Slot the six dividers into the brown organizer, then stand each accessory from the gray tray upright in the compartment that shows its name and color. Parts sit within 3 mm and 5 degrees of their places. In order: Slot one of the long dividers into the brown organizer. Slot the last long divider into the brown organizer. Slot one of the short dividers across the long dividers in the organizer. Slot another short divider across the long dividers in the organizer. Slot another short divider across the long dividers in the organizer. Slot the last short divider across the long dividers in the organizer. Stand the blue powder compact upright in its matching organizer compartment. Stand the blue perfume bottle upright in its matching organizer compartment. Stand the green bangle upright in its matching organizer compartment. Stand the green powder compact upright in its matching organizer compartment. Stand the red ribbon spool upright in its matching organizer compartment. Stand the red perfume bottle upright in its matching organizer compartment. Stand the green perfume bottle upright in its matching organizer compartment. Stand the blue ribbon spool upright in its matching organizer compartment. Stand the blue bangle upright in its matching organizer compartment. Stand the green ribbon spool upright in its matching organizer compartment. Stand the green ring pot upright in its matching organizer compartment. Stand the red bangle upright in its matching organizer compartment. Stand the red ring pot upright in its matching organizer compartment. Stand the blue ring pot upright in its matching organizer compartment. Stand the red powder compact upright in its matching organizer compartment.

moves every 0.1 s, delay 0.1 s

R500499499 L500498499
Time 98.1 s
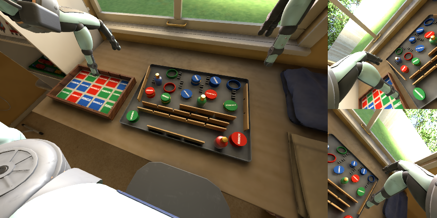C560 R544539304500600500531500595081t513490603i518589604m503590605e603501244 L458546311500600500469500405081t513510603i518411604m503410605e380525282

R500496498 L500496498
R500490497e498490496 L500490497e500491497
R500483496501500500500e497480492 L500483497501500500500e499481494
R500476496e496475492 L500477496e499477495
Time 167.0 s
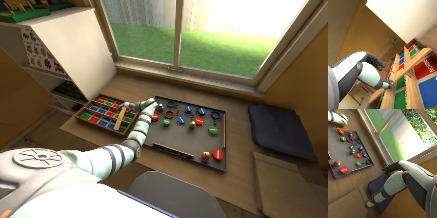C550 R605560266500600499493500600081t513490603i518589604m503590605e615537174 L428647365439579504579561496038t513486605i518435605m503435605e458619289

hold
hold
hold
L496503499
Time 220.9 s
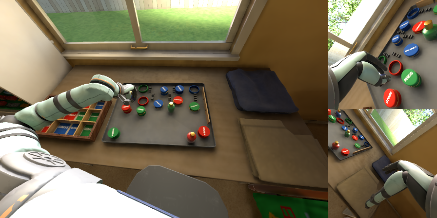C556 R601555253500600499492501600081t513490603i518589604m503590605e597519158 L456613340499600503462503408014t513474604i517448605m503447605e381579286

L541498502500518499500
L541499501499519500500
L541499501499518500500
L542498501500518499500
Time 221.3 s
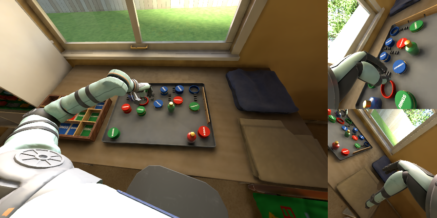C556 R601555253500600499492501600081t513490603i518589604m503590605e597519158 L474613341500600502438502422014t513474604i517448605m503447605e393585297

L542498501500518499500
L543498501500518500500
L543498501500518500500e538508519
L544498501500518499500e540508517
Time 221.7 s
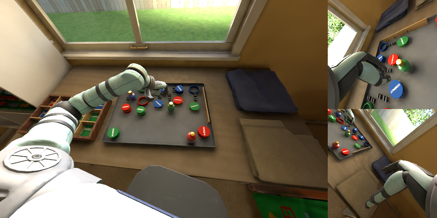C556 R601555253500600499492501600081t513490603i518589604m503590605e596519158 L493613342500600502419501442014t513474604i517448605m503447605e409588306

L545499501499518499500e541504516
L546498502500518500500e544501515
L547499502500518500500
L549500501500518500500
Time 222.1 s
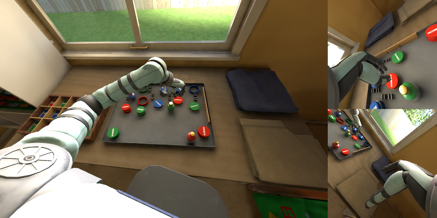C556 R601555253500600499492500600081t513490603i518589604m503590605e596519158 L514613343500600501406500467014t513474604i517448605m503447605e428588313

L551501501500517500500
L551504502500516499500
L548509502500515499500
L542513501501513500500
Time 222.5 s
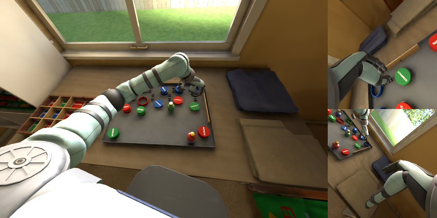C556 R601555253500600499492501600081t513490603i518589604m503590605e596519158 L536615344500600499400500492014t513474604i517448605m503447605e450585315

L530517501501509500500
L517519501501505499500
L506512500
hold
